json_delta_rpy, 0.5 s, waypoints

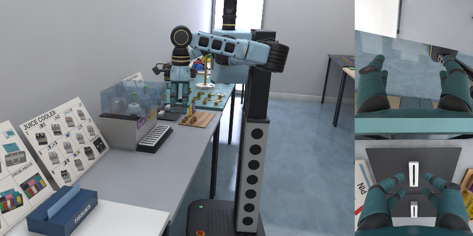R 393 -577 81, 0 0 -100, -98 19 0, 35, tips 19 -25 131, 19 26 131, -19 26 131, -19 -26 131. L 236 527 378, 0 0 -100, 0 -100 0, 112, tips 19 66 131, 19 -66 131, -19 -66 131, -19 66 131. Base. Camera 168 1524 677, 7 -94 -33, -100 -8 2

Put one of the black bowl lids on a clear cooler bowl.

{"right": {"position": {"x": 0.9, "y": -0.6, "z": -52.8}, "rotation": {"roll": -0.4, "pitch": -0.2, "yaw": 0.0}, "index": {"index_x": 0.0, "index_y": 0.0, "index_z": -0.1}, "middle": {"middle_x": 0.0, "middle_y": 0.0, "middle_z": -0.1}, "ring": {"ring_x": 0.0, "ring_y": -0.1, "ring_z": 0.0}}, "left": {"position": {"x": 0.2, "y": -0.1, "z": 0.0}}, "base": {"forward": 0.0, "left": 0.1, "turn_left": 0.0}}
